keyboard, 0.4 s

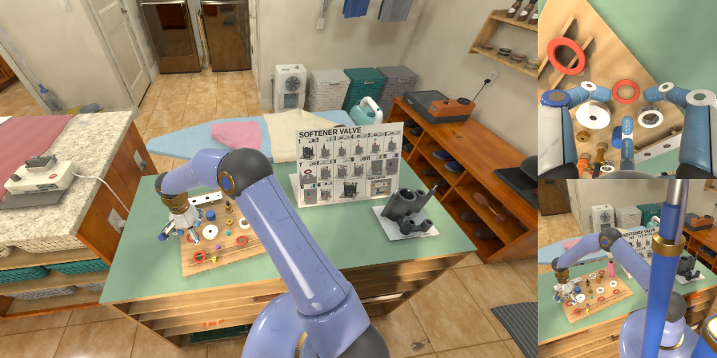R -270 720 431, 0 100 0, -58 0 82, 48, tips 0 -32 133, 28 16 133, -28 16 133. Base. Camera 749, 0 72 69, 100 0 0

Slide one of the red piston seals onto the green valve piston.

> f2
